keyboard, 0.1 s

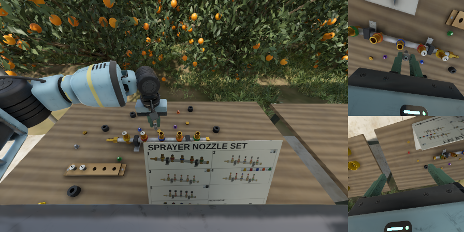R 414 101 195, 0 100 0, -100 0 0, 110. L -84 393 330, 0 100 0, -100 0 -3, 20. Base. Camera 569, 0 72 69, 100 0 0

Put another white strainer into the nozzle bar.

L> d7 f6 w1 e1 x20
